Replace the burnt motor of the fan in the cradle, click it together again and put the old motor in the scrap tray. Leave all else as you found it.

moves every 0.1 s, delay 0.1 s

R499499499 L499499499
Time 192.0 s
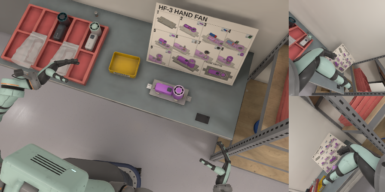C573 R556757279437492577574525563081t513490603i518589604m503590605e516780182 L432726346598489486483458411080t513510603i518411604m503411605e338771303

B501500496
R500498499 B505501484
B510502470
L500499501 B515503456
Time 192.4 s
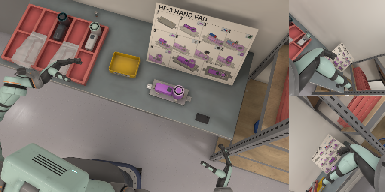C573 R558756275441492580577525559081t513490603i518589604m503590605e514780181 L438726348598489481479458412080t513510603i518411604m503411605e342771310

B519503445
B521503437
B523504431
B523504430
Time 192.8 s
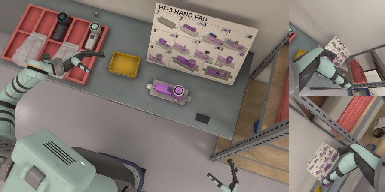C573 R565757260457492590586525543081t513490603i518589604m503590605e503780175 L460727355592489463462458418080t513510603i518411604m503411605e359771335

B522503433
B520503439
B518503448
B514503459
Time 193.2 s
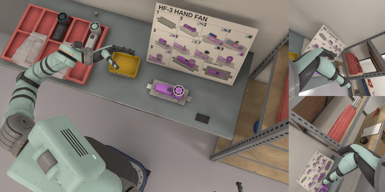C573 R568757244475492597593526526081t513490603i518589604m503590605e491780172 L484726357584489446447458426080t513510603i518411604m503411605e380771356

B509502473
B504501488
hold
hold
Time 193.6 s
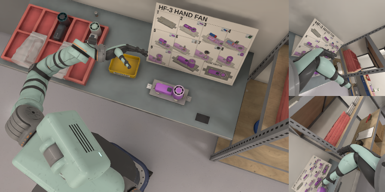C573 R568756239480492598594525521081t513490603i518589604m503590605e488780172 L490726356581489442444458429080t513510603i518411604m503411605e386771361

hold
hold
R497502512498498498500t500502501i500498501m500498500 L503508500503499502500t500498501i500502501m500502500
R493504523496496496500t500507501i500493501m500492500 L506517499507499505500t500493501i500507501m500508500
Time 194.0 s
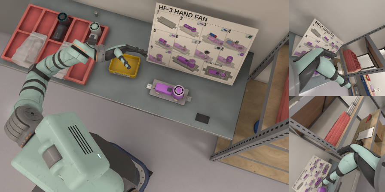C573 R568757242478493597594525523081t513490603i518589604m503589605e489781173 L490728356581491443445459428080t513510603i518411604m503411605e386772361

R490507533495494494500t500511501i500489501m500488500 L509525498511498507500t500489501i500511501m500512500
R489509541493493493500t500507500i500495500m500490500 L511530498513497509500t500488500i500512500m500512500
R488510545492493493500t500505500i500496500m500495500e520510511 L513533499513497510500t500488500i500511500m500512500
R488510545493492492500t500505500i500497500e522512514 L513534499513498509500t500489500i500510500m500511500
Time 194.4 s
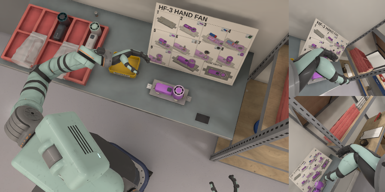C573 R563762259469505595594518530066t513500604i518580605m503578605e496785176 L496742356583512446452466419058t513496604i518426605m503425605e388773360

R488510546492492492500t501519500i500487500m500494499e525511515 L513534498514498509500t500486500i500509500m500506500
R487510546492492492500t500503500i500499500m500499500e528510517 L513534497514497510500t500498500i500501500m500501500
R487510545492492492500t500496500i500502500e528510520 L513534497514497510500t500495500i500504500m500502500
R488510546492493492500e529510525 L513534498514497510500t500502500i500499500
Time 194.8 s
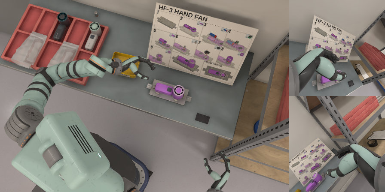C573 R558768280459520589591511540056t513507605i518575606m503576605e507790184 L502759355582535454459478411044t513488605i518432606m504431605e393777358

R488510546492493492500t500495500e530510529 L513533498514497510500i500501500m500502500
R487510546492492492500e530510532 L513534497513497509500i500499500
R487510546492492492500e529508535 L512533497513497509500
R488510547492493492500e527506538 L512531498513497509500
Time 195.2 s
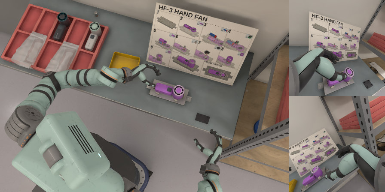C573 R552774301452535580586505550062t513502605i518577606m503576605e520794198 L508776355577555467466491407043t513489605i518433606m504433605e399781354

R487510547492493492500e525505541 L509524498510498507500
R487510546492492492500e523503543 L506516498507499505500
R487510546492492492500e521501545 L503508499504499503500
R487510547492492492500e518499546
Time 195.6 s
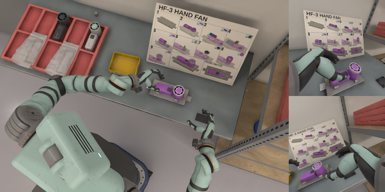C573 R547779321448550569580502560062t513502605i518577606m503576605e530796217 L512784355573564475468500405043t513489605i518432606m504433605e403783352

R487510546492493492500
R487509542493494493500 L498498499
R490506533495495494500
R493504523496496496500
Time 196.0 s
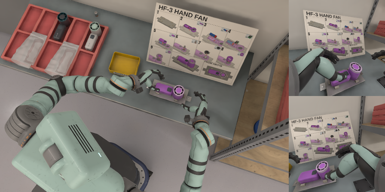C573 R542784340447562558574500567062t513502605i518577606m503576605e535794234 L511785355572564476468500405043t513489605i518432606m504433605e403783352

R496502512
hold
R499498499500500499500
hold
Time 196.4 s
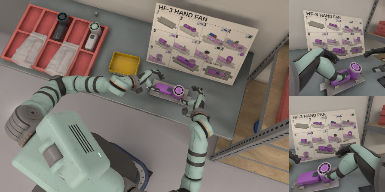C573 R541785343447564556573500569062t513502605i518577606m503576605e536793238 L511784355572564476468500405043t513489605i518432606m504433605e403783351

R499498499500500500500
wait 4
R499497499 L499497499
hold
hold
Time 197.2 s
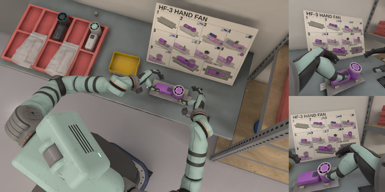C573 R541785342447564556573500569062t513502605i518577606m503576605e536793238 L511784355572564476468500405043t513489605i518432606m504433605e403783352

hold
R494506503 L506508496t500494500i500506500m500506500
R490514507 L512518494t500489500i500511500m500511500
R489517509 L515522493t500488500i500512500m500512500
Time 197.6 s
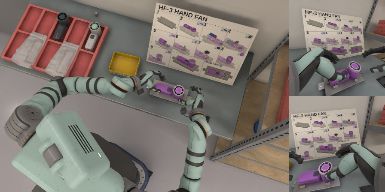C573 R539788344447564556573500569062t513502605i518577606m503576605e534795238 L514788354572564475468500405034t513484605i518438606m504438605e405785350

R487518510 L515522493t500494500i500504500m500505500
R489516508 L509517496t501492498i500507498m500503499
R491513506t500501500i500499500m500497500 L503512497t500499500i500504500m500503500
R493511506t500504500i500496500m500495500 L500509499t500498500i500502500m500501500
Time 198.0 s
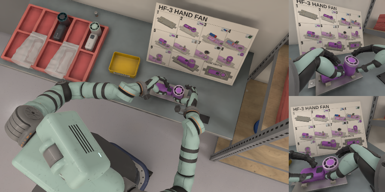C573 R535796348447564556573500569062t513502605i518576606m503576605e529797240 L519797352572565476468500405017t513475604i518447605m504445605e408788346

R494510505m500495500 L499507499t501487496i500508497m500505498
R496506502t500504500i500496500m500495500 L499507499t500499500i500501500m500502500
Rt500504500i500496500m500495500 L499509499t500495498i500504499m500503499
Ri500496500m500495500 Lt501488495i499509497m499506499
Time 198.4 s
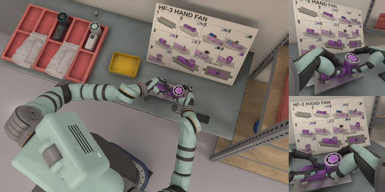C573 R533799349447564556573500569052t513507605i518572606m503570605e527798240 L519799352573564476468501405009t513471603i518450604m505447604e407788345

Rt500503500i500496500m500499500 L500508499t503475488i499517492m499510497
Rt500504500i500501500 Lt502480490i499513494m499509497
Lt502489495i500508496m499507498
Rt500504500 L498507497t500515505i501492503m499498503
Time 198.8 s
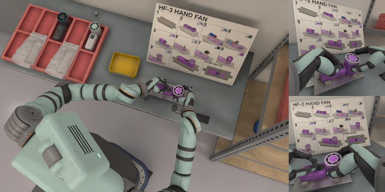C573 R533799349447564556573500569047t513510605i518571606m503569605e527798240 L519799352573564476468501405000t512459599i517455603m505449602e407788345

Rt500504500i500497500m500498500 Lt500516505i501492503m498498503
Rt501517498i500488499m500493499 Lm498498504
Rt502528493i499480497m500488498 Lm497499504
Rt502532490i499478495m500487496 Lt500502501
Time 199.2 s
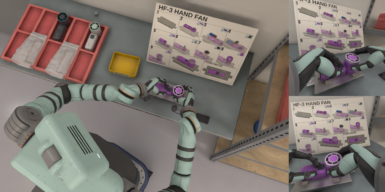C573 R533799349447564556573500569043t513513605i518569606m503569606e527798241 L519799352573564476468501405014t512474604i518447606m505447604e407788345

Rt503533489i499477495m500485496
Ri500477495m501484496 Lt501499501i500501500m497499503
hold
R501498500i499477495
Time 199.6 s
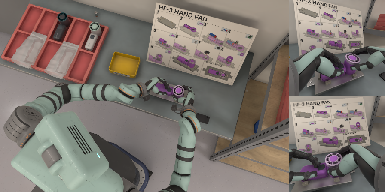C573 R533799349447564556573500569041t513514605i519568605m503568605e527798241 L519799352573564476468501405014t513474605i518447606m504448605e407788345

R502498500 Lm497498503
hold
Lm496498503
hold
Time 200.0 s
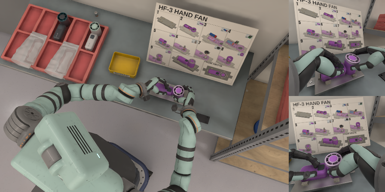C573 R533799350447564556573500569042t513513605i518567605m504567605e527798241 L519798352574563476468502405013t513474605i518448606m504448605e407788345

hold
hold
L500510498
hold
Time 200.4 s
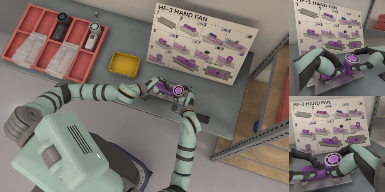C573 R533799350447564556573500569042t513513605i518567605m504567605e527798241 L519798352574563476468502405013t513474605i518448606m503448605e407788345

R501495499t503534489i499479495m500487497 Lm497497502
R501492499
R501490499
R500492500
R500491501 Lm497497503
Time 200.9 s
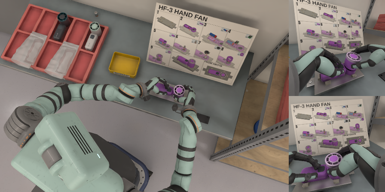C573 R533796349447564556573500569041t513513605i517567605m503567605e528797241 L519798352574564476468502405013t513474605i518448606m503447605e407788345

R500489501
R500486500
R500485500
R500491500
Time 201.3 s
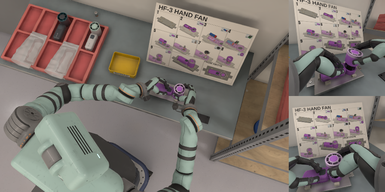C573 R533791349447564556573500569041t513513605i517567605m503567605e530796243 L519798352574564476468502405013t513474605i518448606m503448605e407788345

Lm497496503
hold
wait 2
Rt501534489i500478495m501486497
hold
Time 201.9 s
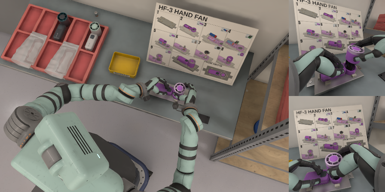C573 R533790349447564556573500569041t513513605i517567605m503567605e530796243 L519798352574564476468502405013t513474605i518448606m503447605e407788345

R500500501
hold
hold
R502499500 L500508499
